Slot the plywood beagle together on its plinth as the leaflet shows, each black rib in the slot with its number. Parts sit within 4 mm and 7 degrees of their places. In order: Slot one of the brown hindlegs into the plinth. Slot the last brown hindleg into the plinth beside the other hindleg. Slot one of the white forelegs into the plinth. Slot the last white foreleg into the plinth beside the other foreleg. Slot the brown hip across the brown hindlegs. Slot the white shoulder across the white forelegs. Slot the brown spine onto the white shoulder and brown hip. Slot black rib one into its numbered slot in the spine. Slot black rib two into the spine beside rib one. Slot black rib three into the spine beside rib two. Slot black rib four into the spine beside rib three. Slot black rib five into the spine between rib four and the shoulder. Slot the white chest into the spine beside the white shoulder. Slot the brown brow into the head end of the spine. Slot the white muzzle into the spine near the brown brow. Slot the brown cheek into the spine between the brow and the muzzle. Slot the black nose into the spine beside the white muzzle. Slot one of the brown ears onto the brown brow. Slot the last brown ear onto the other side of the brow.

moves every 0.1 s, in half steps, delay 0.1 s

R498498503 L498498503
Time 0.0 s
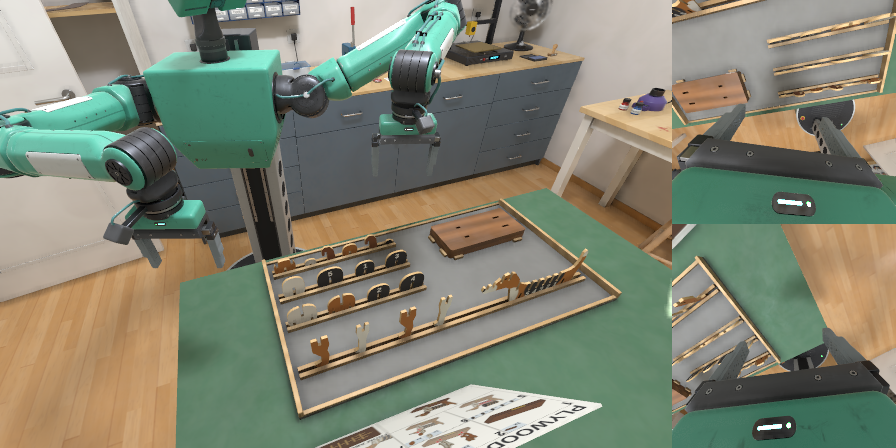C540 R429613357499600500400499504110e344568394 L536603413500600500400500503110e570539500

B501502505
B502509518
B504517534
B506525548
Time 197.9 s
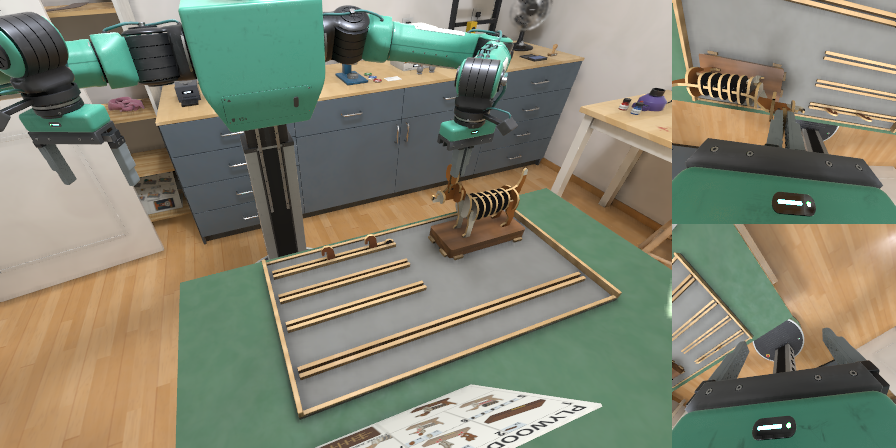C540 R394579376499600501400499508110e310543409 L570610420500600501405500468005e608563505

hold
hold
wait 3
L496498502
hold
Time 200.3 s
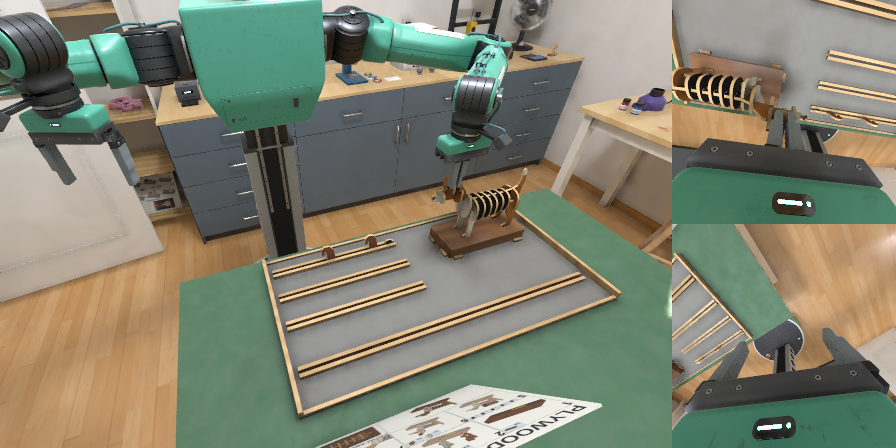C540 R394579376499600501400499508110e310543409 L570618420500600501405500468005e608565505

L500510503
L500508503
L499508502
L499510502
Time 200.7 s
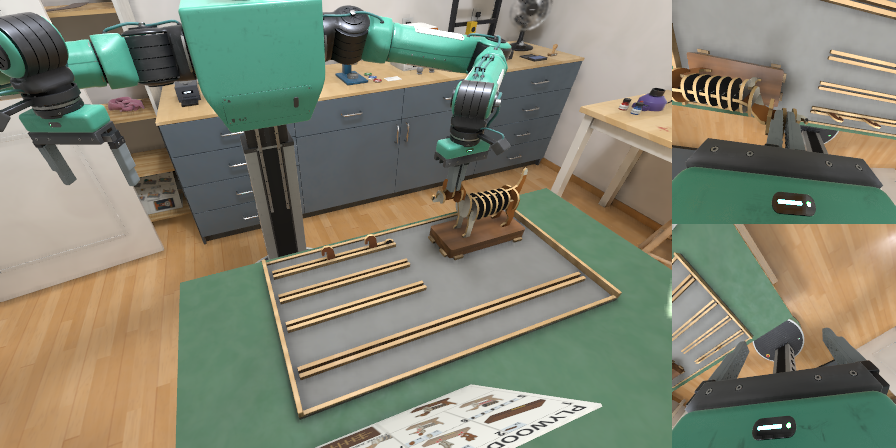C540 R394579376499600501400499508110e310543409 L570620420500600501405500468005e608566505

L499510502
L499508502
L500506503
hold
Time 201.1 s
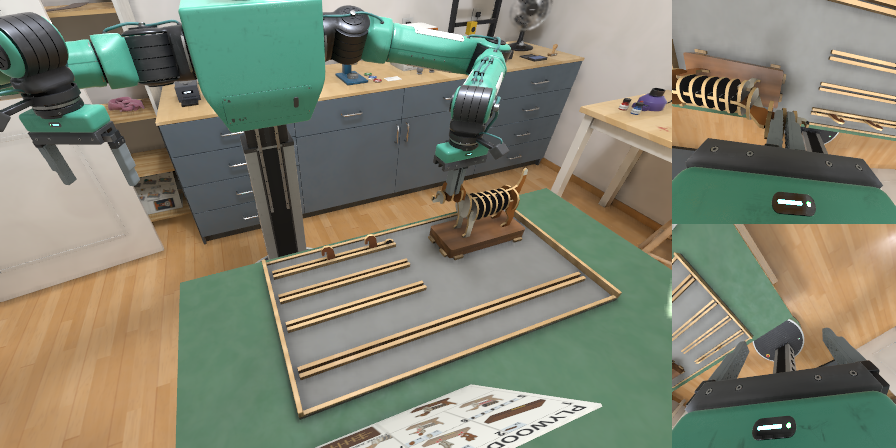C540 R394579376499600501400499508110e310543409 L570623420500600501405500468005e607566505

L499500502
hold
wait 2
L500498503500500500510
L500498503500500500507
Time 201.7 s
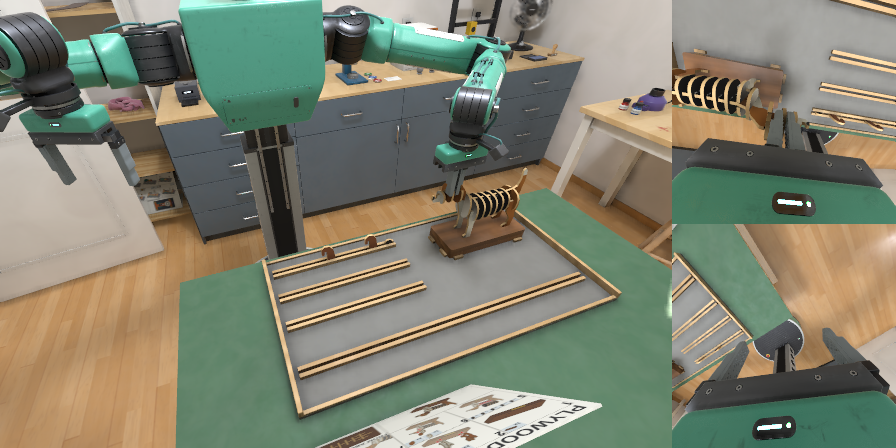C540 R394579376499600501400499508110e310543409 L570623420500600501405500468005e607566505

hold
L499498502
L499490502
L499474502
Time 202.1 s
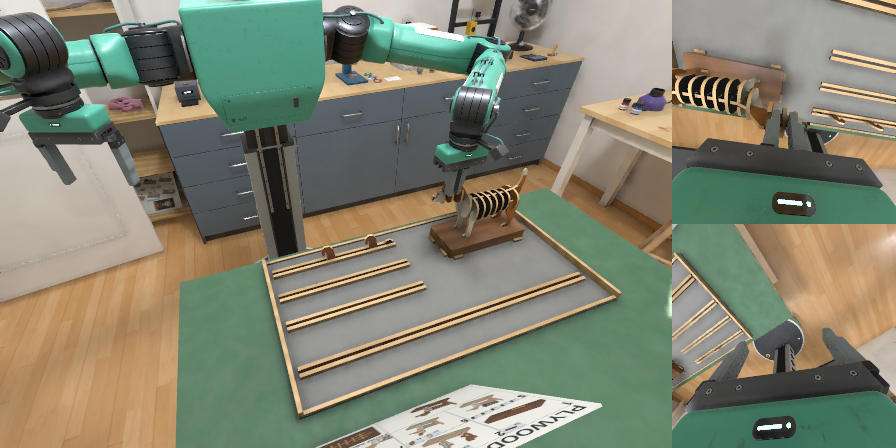C540 R394579376499600501400499508110e310543409 L570623420500600501405500468012e607566505

L498466503500504500500
L498470503500512500500
L493478502500526500500
L486486504500544500500
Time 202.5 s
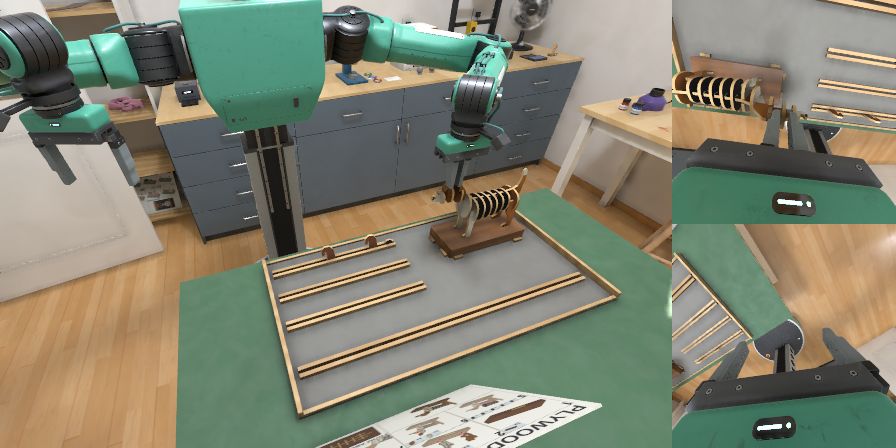C540 R394579376499600501400499508110e310543409 L569616420500600501403500478012e608565505

L478492505500556500500
L471496508500560500500
L465500508500562500500
L460504509500562500500
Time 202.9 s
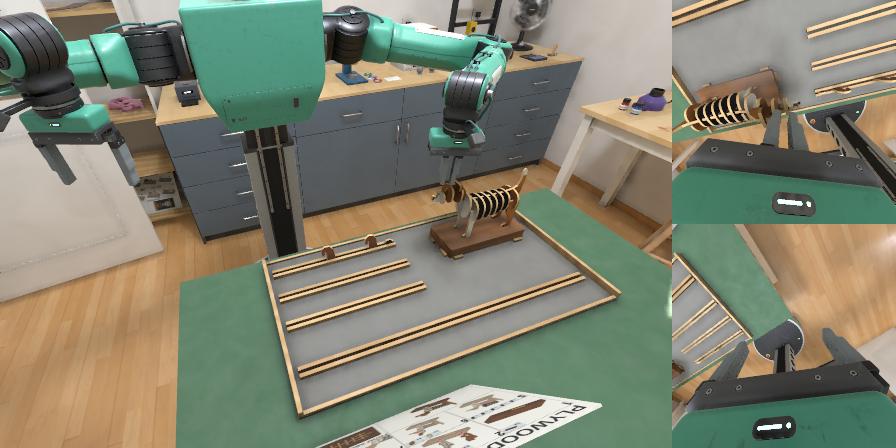C540 R394579376499600501400499508110e310543409 L563616421500600501403500523012e607566503

L456510511500560500522e498504480
L450514511500560500500
L449516510500560500500
L450522511500560500500
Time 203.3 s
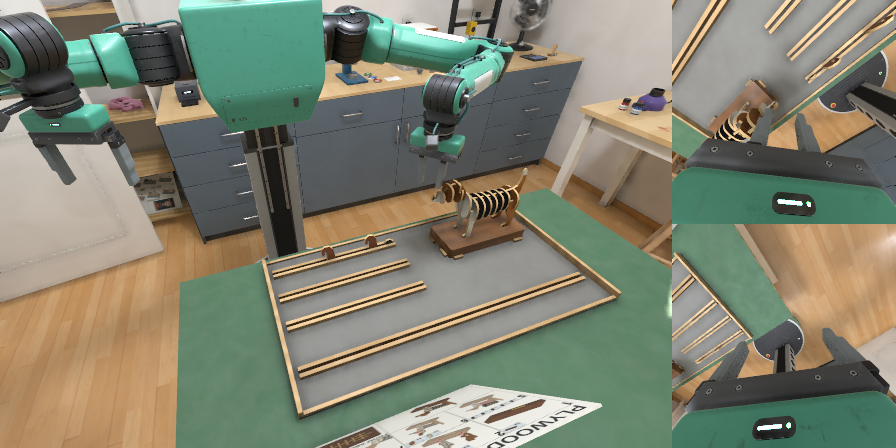C540 R394579376499600501400499508110e310543409 L554618423501600501420500560034e607567500

L453524511499560502500
L453528511499560502500
L458534510500562500500
L463540509500562500500
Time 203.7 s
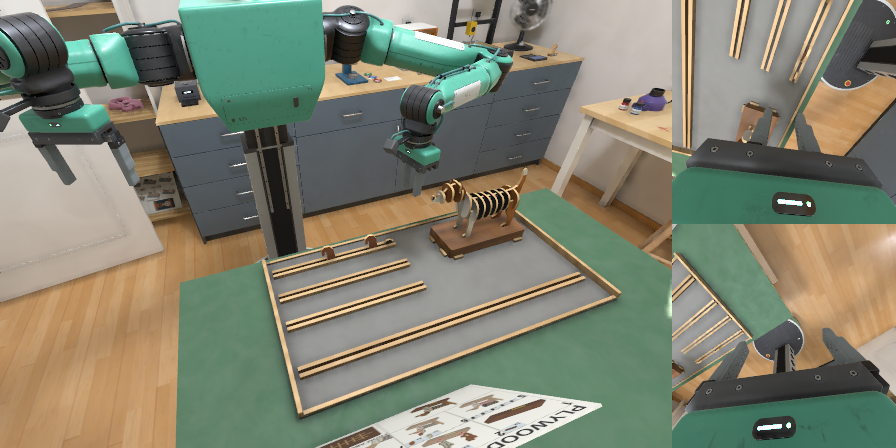C540 R394579376499600501400499508110e310543409 L544624425500600500455500590034e606571495

L468544508500560500500
L474548507500560500500
L479548504499560502500e494512488
L483550505499560502500
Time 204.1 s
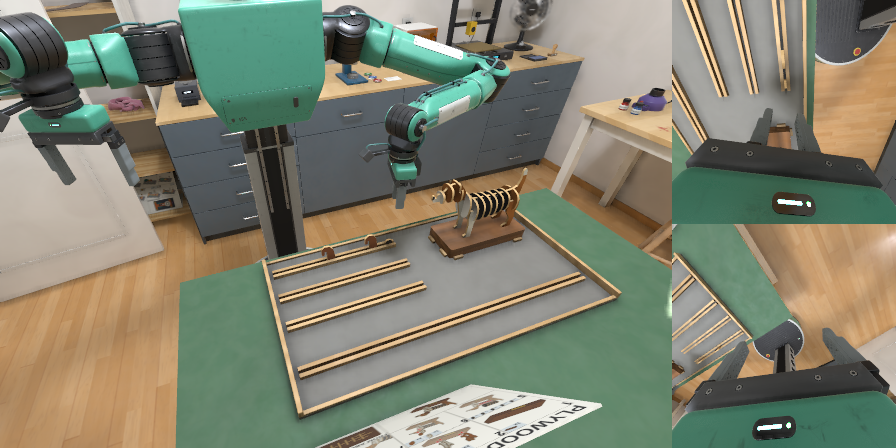C540 R394579376499600501400499508110e310543409 L537635426500600501501499600034e604576492

L486550504498562499500
L489552504498562499500
L492552504499560502500
L495552503499560502500
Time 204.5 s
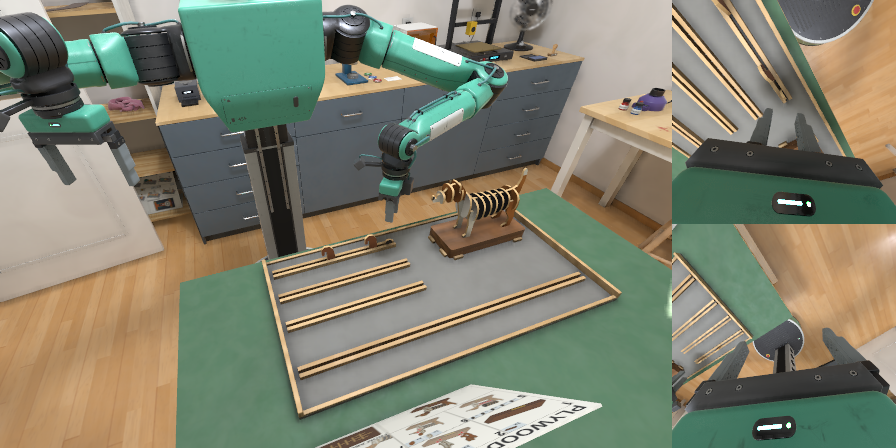C540 R394579376499600501400499508110e310542409 L534646427500600500547500588034e603579490

L496548502500560500500
L499542502500560500500
L499536502500560500500
L499530502500558500500
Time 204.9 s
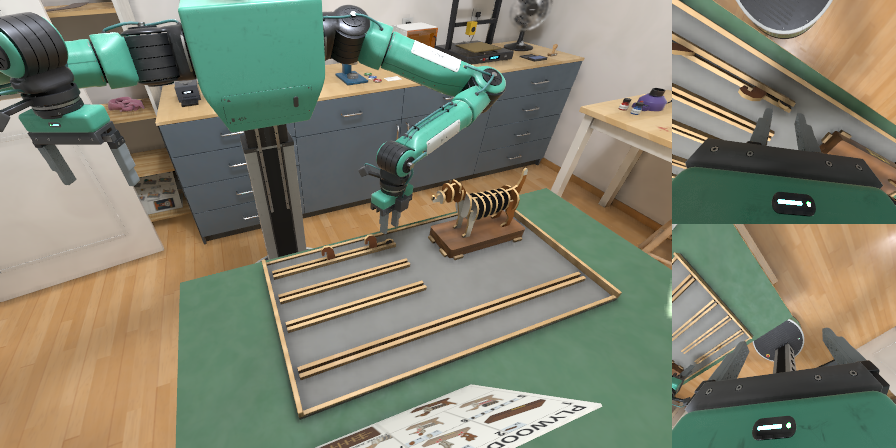C540 R394579376499600501400499508110e310542409 L534657427500600500581500558034e601582489

L499526502497546500500
L500522503497526500500
L500518503500510500500
L502514501
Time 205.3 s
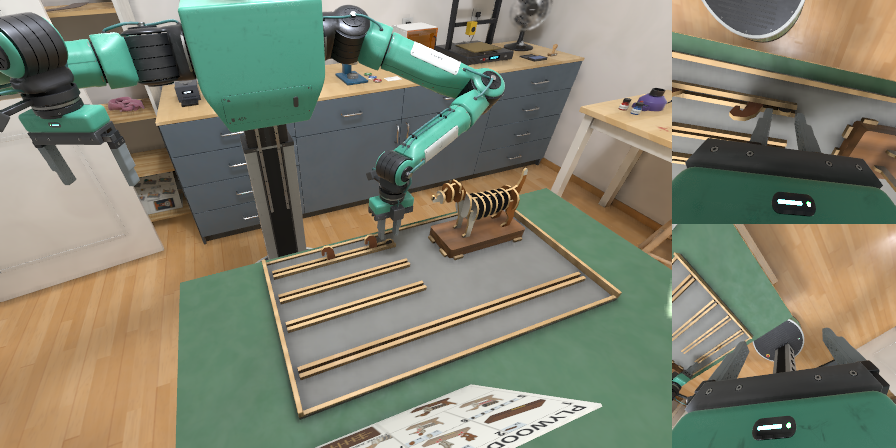C540 R394579376499600501400499508110e310542409 L533663427500600500595500533034e601583488

L500508500500500500500
L499502502
hold
hold
hold
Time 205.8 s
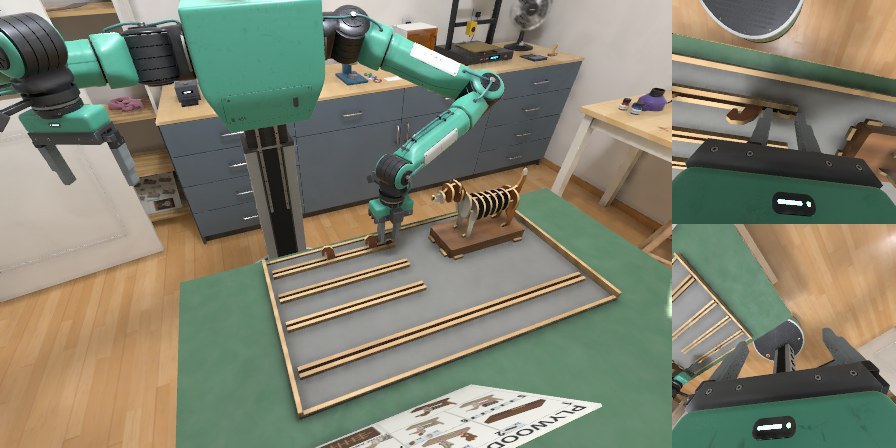C540 R394579376499600501400499508110e310542409 L533664427500600500595500532034e600584487

L500504503
L500508503
L500514503
L499516502
L499514502
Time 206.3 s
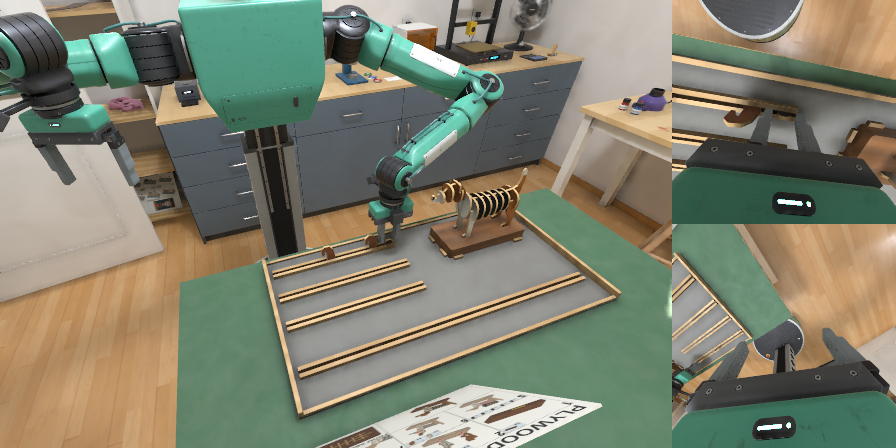C540 R394579376499600501400499508110e310542409 L533666427500600500595500532034e600585487

L502510501
L502506501
hold
hold
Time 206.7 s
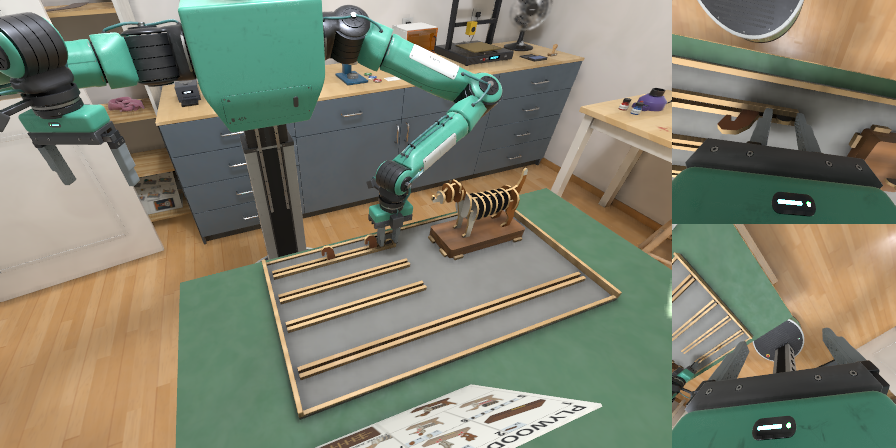C540 R394579376499600501400499508110e310542409 L534669427500600500595500532034e600586487

L499498502500500500466
hold
hold
hold
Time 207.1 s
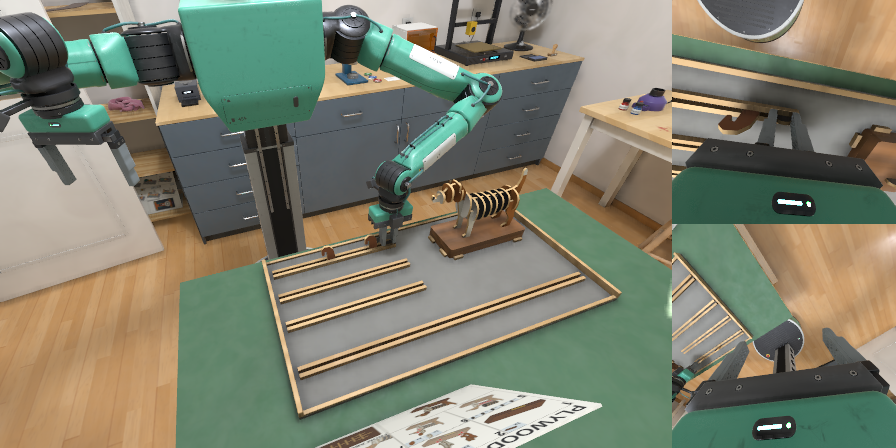C540 R394579376499600501400499508110e310542409 L533669427500600500595500532021e599586487

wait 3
L502500501
hold
hold
L502482501
L502464501e508480496
L502448501500490500500
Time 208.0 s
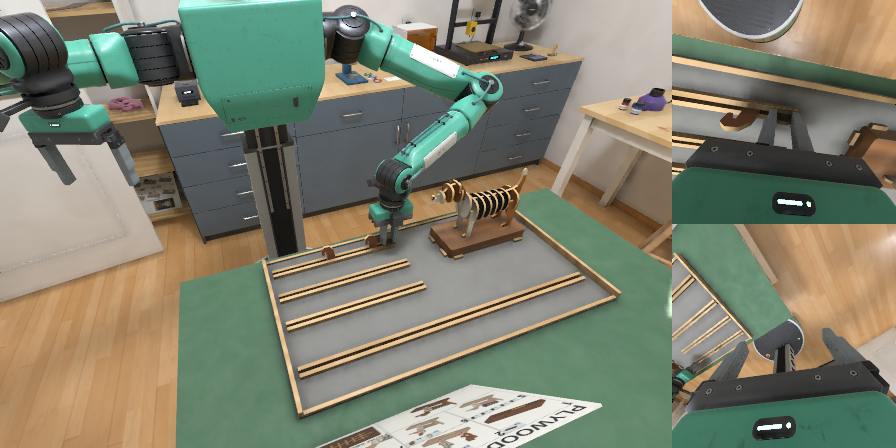C540 R394579376499600501400499508110e310543409 L534665427500600500595500532021e600584487

L503434502500476500500
L509422502500458500500
L513414500500444500500
L518412499500440500500
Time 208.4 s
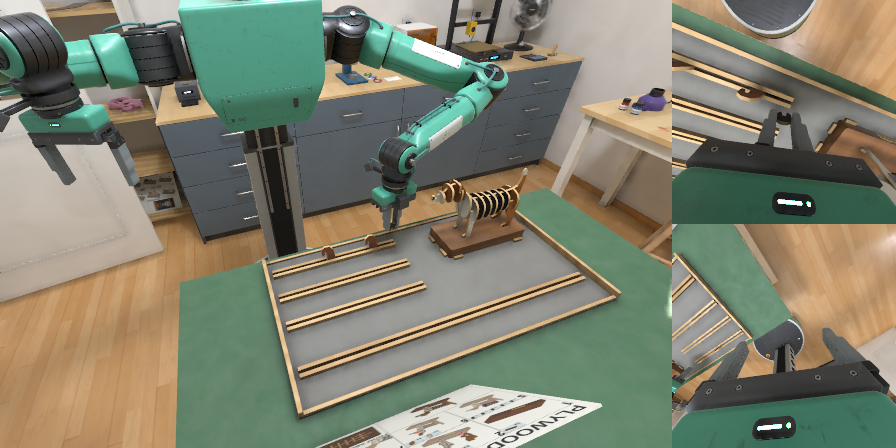C540 R394579376499600501400499508110e310543409 L535651427500600499584500554021e602579489

L524412496500438500500
L531416494502438501500
L536418493502438501500
L547424492500438500500
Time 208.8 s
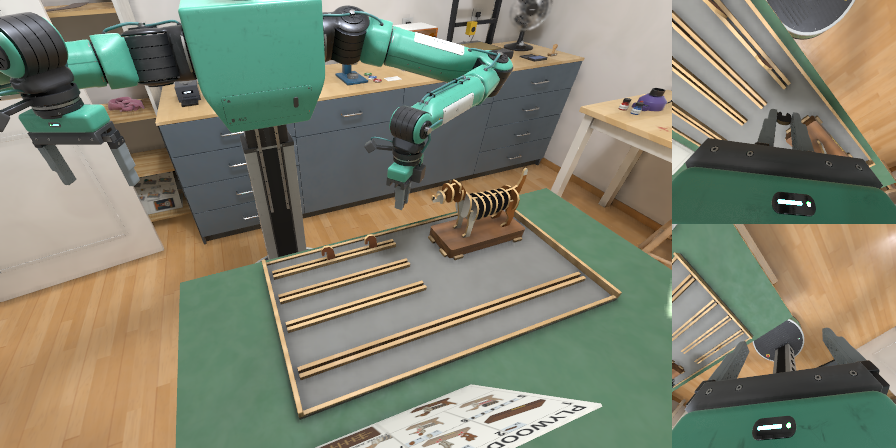C540 R394579376499600501400499508110e310543409 L541632425500600500550501587021e605572493

L553432491500438500500
L554444489500438500500
L554458489501438498500
L546474490501440498500e504482511
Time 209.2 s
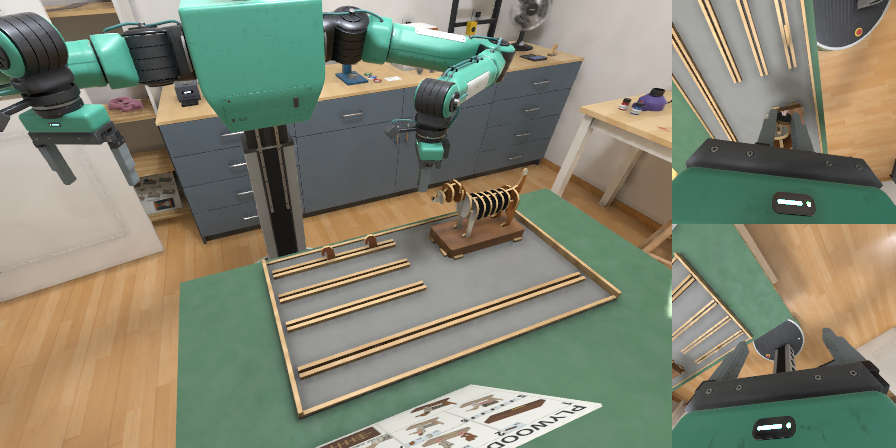C540 R394579376499600501400499508110e310543409 L553619422500600499504501600021e607566498

L535486492500446500500
L521500496500462500500
L510512500500480500500
L503514502498492499500
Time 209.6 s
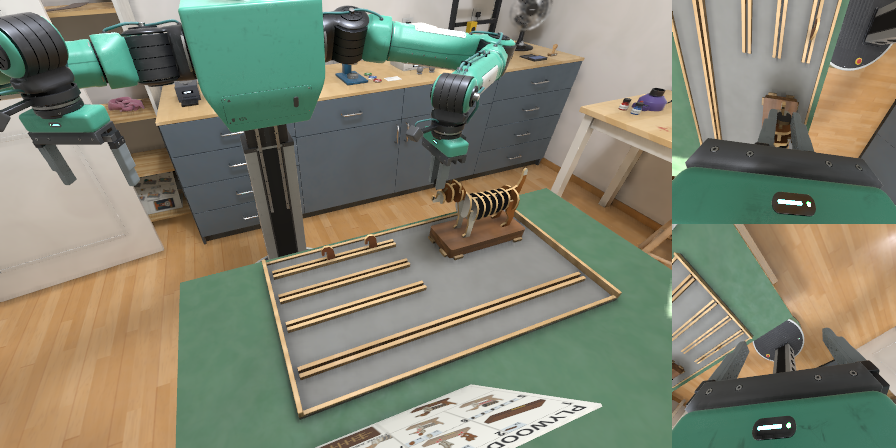C540 R394579376499600501400499508110e310543409 L560617421500600500468500595021e608563501

L499512502
L499506502
hold
hold
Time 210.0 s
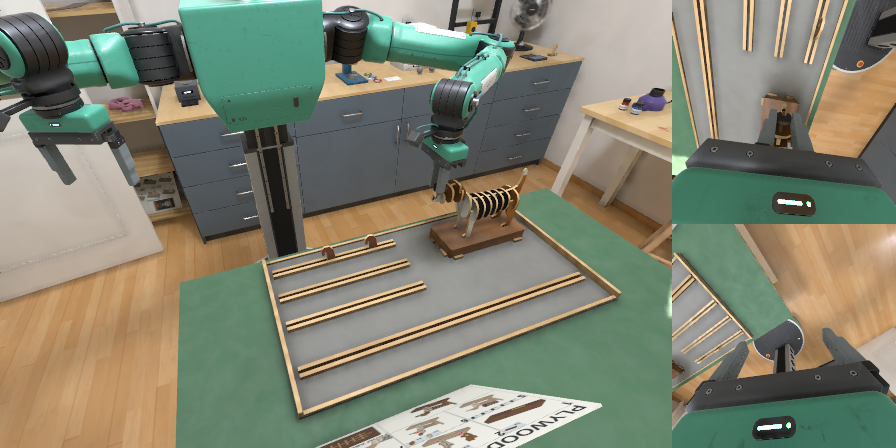C540 R394579376499600501400499508110e310543409 L560619421501600500467501595021e608564501

L500500503
L500506503501500498500
L500508503
L499510502
L499510502
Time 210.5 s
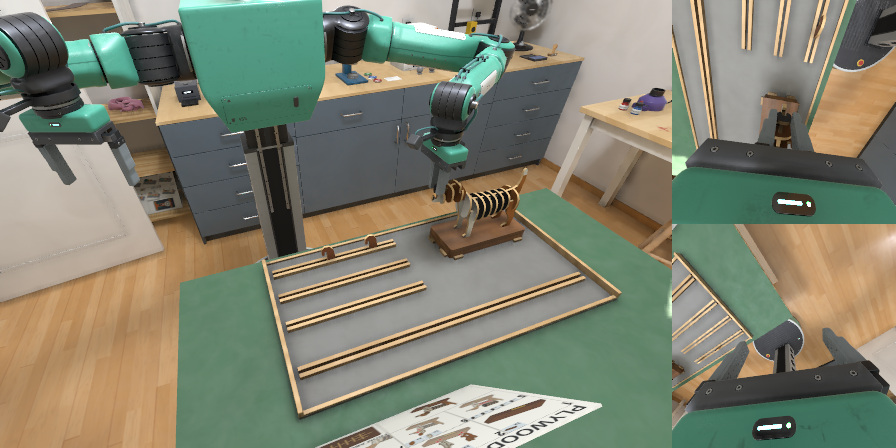C540 R394579376499600501400499508110e310543409 L560621421501600500467500595021e608564501

L499508502
L499508502
L498510503
L500510503
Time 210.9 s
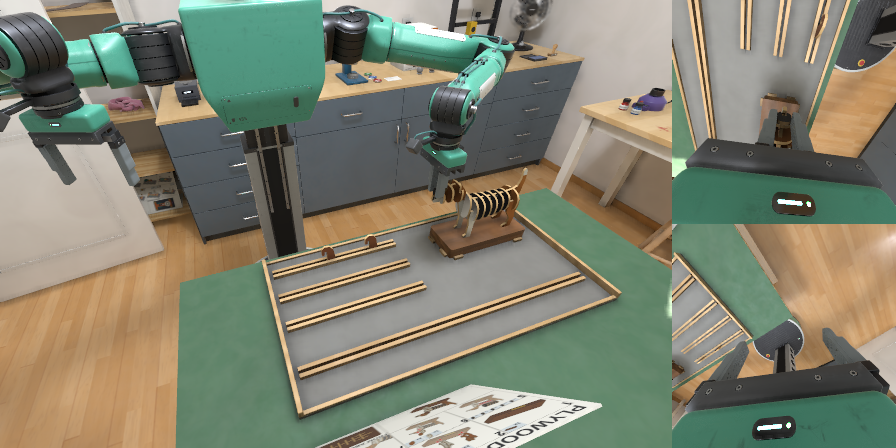C540 R394579376499600501400499508110e310543409 L560623421501600500467500595021e607565501

L500508503
L499508502
L499506502
L500504503
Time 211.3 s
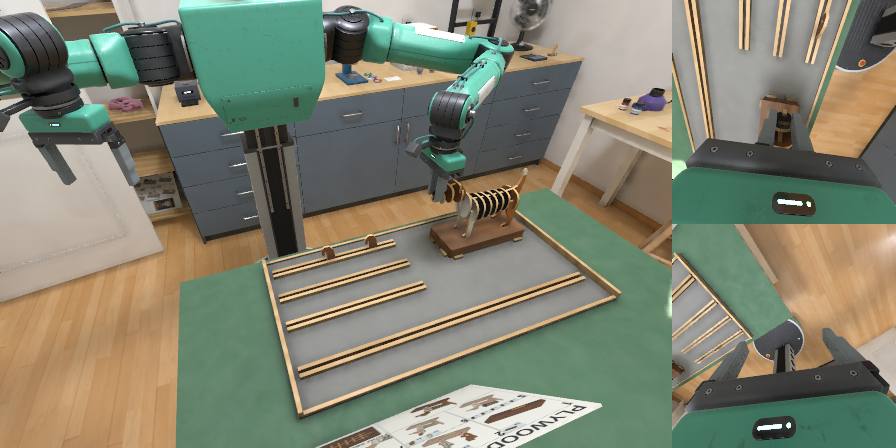C540 R394579376499600501400499508110e310543409 L560626421501600500467500595021e607566501

hold
hold
L499498502500500500510
L499498502500500500509
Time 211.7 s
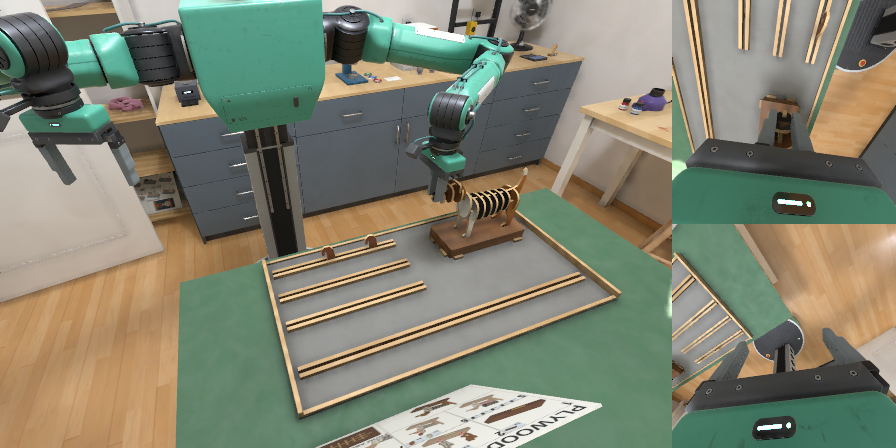C540 R394579376499600501400499508110e310543409 L560626421501600500467500595024e607566501

hold
hold
hold
L499486502
L499472502
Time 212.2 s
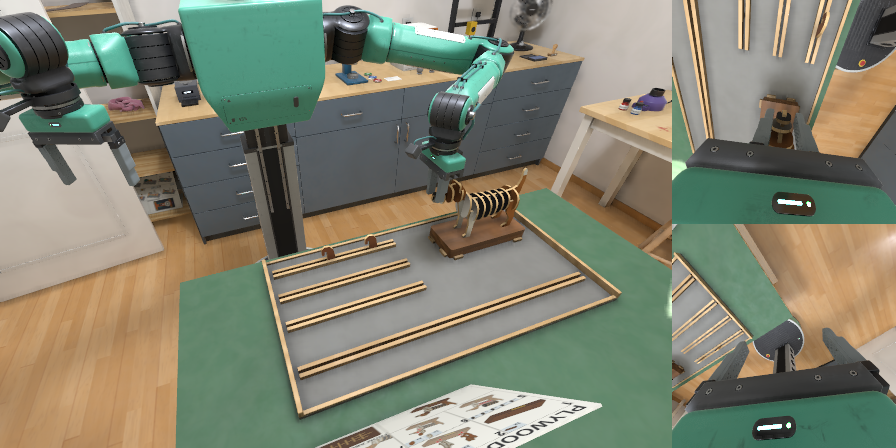C540 R394579376499600501400499508110e310543409 L560626421501600500467500595030e607566501

L492468504
L482472504
L459494503
L438520504500500500487
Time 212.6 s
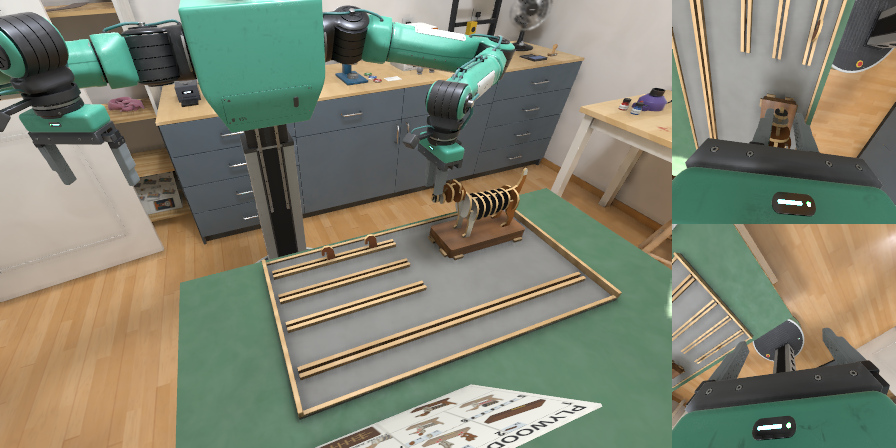C540 R394579376499600501400499508110e310543409 L557620421501600500467500595030e607565500

L424548506
L415568504
L414582506e476552443
L418586507499500502500
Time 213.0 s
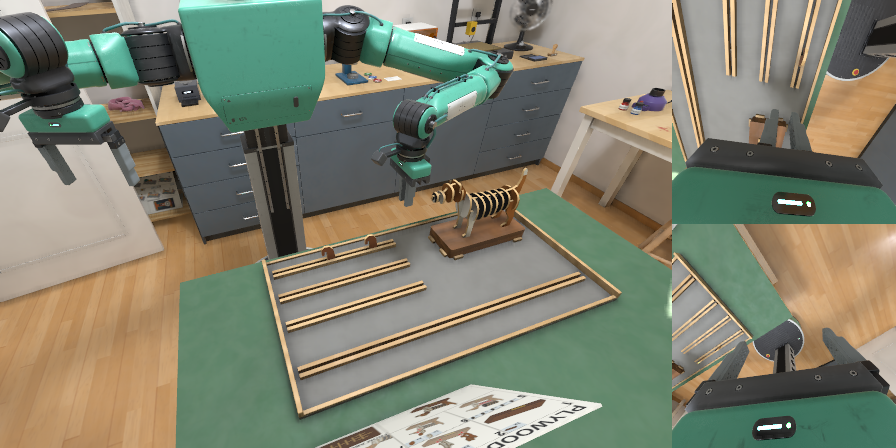C540 R394579376499600501400499508110e310543409 L539632422501600500467500595017e604573490

L427582506
L438576504
L458562505
L479544504
